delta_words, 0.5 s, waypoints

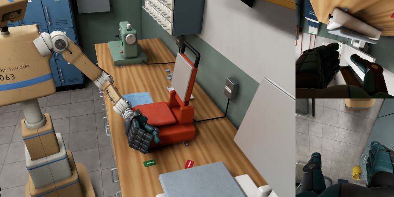R -658 788 501, 0 100 0, 90 0 44, 156, tips 0 -96 181, 43 93 184, 14 93 184, -14 93 184, -43 93 184. L 6 784 824, 57 16 -81, 76 26 59, 36, tips 0 33 180, 43 -29 183, 14 -29 183, -14 -29 183, -43 -29 183. Camera 1002, -1 55 83, 100 1 0

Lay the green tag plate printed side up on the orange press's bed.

R right 0 tipaway 0 L right 5 down 37 away 8 tipaway 10 ccw 16 tipleft 28 open 1t500501500i500500500m500500500r500500500l500500500
